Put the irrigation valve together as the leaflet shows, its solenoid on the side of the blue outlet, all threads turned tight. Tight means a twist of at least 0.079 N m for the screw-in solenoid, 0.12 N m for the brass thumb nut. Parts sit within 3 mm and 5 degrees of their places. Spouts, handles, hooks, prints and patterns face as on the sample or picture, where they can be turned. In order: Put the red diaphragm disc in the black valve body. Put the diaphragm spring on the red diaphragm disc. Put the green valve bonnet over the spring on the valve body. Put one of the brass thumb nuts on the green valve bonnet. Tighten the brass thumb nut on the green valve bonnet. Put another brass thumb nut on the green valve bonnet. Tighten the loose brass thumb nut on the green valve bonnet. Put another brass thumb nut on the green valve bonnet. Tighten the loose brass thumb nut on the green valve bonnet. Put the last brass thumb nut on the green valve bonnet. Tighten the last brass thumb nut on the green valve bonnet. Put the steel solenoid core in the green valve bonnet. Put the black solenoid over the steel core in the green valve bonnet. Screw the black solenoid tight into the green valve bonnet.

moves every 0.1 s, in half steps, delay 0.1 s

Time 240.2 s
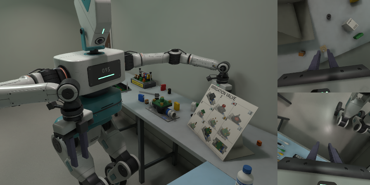C521 R442622395500600500552500585039e367557386 L618645533500600500475500597028e552567567

L503532499
L500528500
L500520500
hold
L500502500
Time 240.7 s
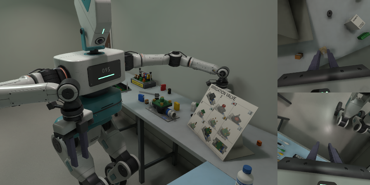C521 R442622395500600500552500585039e367557386 L619651533500600500475500597028e553569566

L500500500501500498479
hold
hold
hold
hold
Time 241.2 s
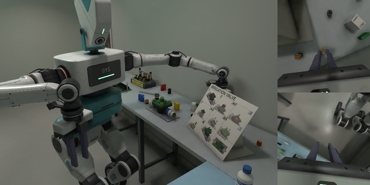C521 R442622395500600500552500585039e367557386 L619651533500600501475499597008e553569566

L500500500500500500497
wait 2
L500482500
L500462500
L500436500
L497414501500498500500
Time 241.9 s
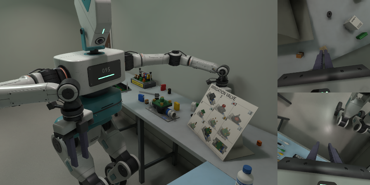C521 R442622395500600500552500585039e367557386 L619645533500600501475499597008e552566567

L486404500500488500500
L471406498499478502500
L447424497499470502500e483472544
L424444496502466501500e472480561
L408466498502464501500
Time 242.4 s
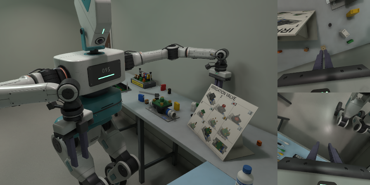C521 R442622395500600500552500585039e367557386 L610621532501600500457500590008e548558578

L402486496499462502500
L402496486499462502500
L403500473499462502500
L410502455501462503500
L420502440499462504500
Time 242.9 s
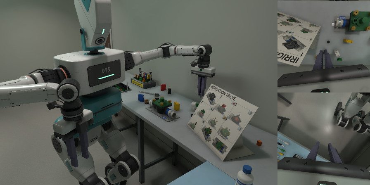C521 R442622395500600500552500585039e367558386 L583618528502600501428501569008e542561590

L436502422498464503500
L453502412499464502500e527476448
L469500405499462502500e531470430
L481500401499462502500e531474420
L485502402499462502500
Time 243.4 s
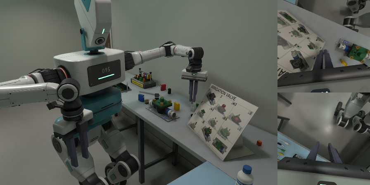C521 R442622395500600500552500585039e367557386 L569618505500600501408500540008e549555574

L487502406500464500500
L492500428498470499500
L495500453498476499500
L497498479498486499500
hold
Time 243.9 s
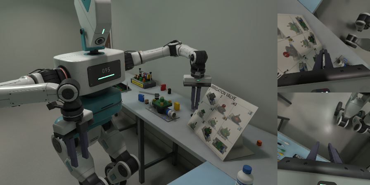C521 R442622395500600500552500585039e367557386 L567618486500600501401500512008e552552558

hold
L503500499
hold
L500500500 B499500501
B492500508
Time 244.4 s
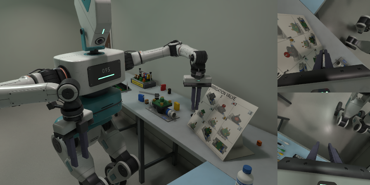C521 R442622395500600500552500585039e367558386 L567618485500600501401500511008e552552559

B478500521
L499498504 B462499535
B451498546
R501498503 B446497551
R502500501 B447497550
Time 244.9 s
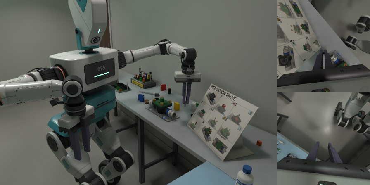C521 R441622409500600500542500591039e368557392 L555618514500600501400500499008e528552589

B453498545
B463499535
B478500521
B493500507
R501502496 L502502497
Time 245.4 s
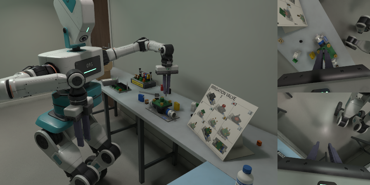C521 R438622424501600500529500596039e368557397 L537618543501600500401501486008e504552610

hold
hold
hold
hold
L496504514500490500500
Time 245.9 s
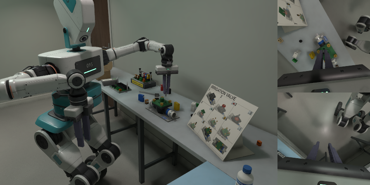C521 R439622423500600500530500596039e368558396 L538618542500600501401500487008e505552609

L492510526500480500500
L495520523500478500500
L498526513500480500500
L498518506500488500500
L499508502500496500500
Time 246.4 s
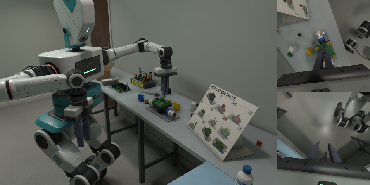C521 R439622423500600500530500596039e368558396 L536623547500600501405500470008e504554614

L500502500
hold
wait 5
L501500498
hold
hold
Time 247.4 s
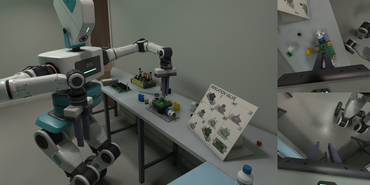C521 R439622423500600500530500596039e368558396 L536623546500600501405500470008e504554614

hold
L503504492
L504510486
L505512484
L505514484
L504516491
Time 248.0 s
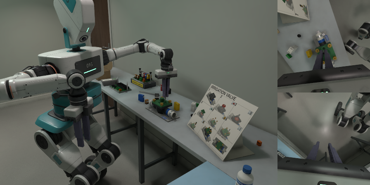C521 R438622423500600500530500596039e368558396 L537625544500600501405500470008e505555610

L501518498
L500518500497500501500
L500518500
L500518500
L500518500
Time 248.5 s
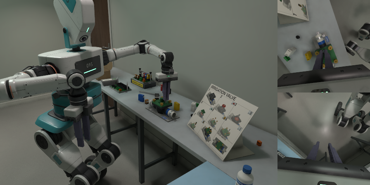C521 R439622423500600500530500596039e368558396 L538630543500600500405500470008e506557611

hold
hold
L500504500
L499492502
L499474504
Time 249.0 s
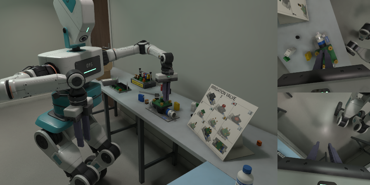C521 R439623423500600500530500596039e368558396 L538630543500600500405500470008e506557611

L497458508
L496466514
L494482517
L495492511
hold
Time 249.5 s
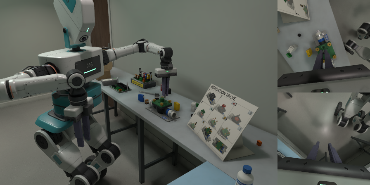C521 R438622423500600500530500596039e368558396 L537623546500600500405500470008e504555614

hold
L500500500
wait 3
L503506495
L505512489503500499500
L504516486
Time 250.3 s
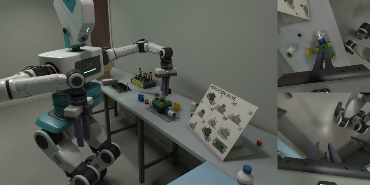C521 R439622423500600500530500596039e368558396 L537624545500600501405500470008e505555612

L504516486e505498489
L503516492e503496492
L501516498
L500518500
L499520502
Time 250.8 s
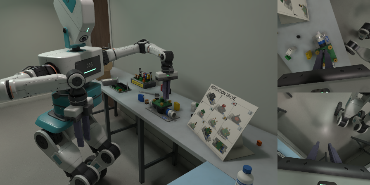C521 R438622423500600500530500596039e368558396 L538629543500600501405500470008e506556610

L500518500
L500518500
hold
hold
hold
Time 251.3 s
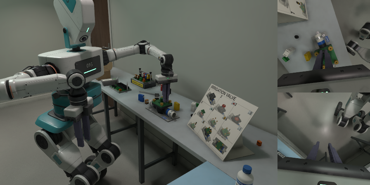C521 R439622423500600500530500596039e368558396 L537632543500600501405500470008e506557610

L500500500500500500513
hold
hold
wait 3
L502494501
L502482504
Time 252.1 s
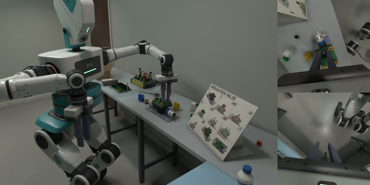C521 R439622423500600500530500596039e368558396 L538632543500600501405500470021e506557610

L503470517500500500526
L508462536
L509464542500506500500
L505476532500516500500
L502488518500538500500
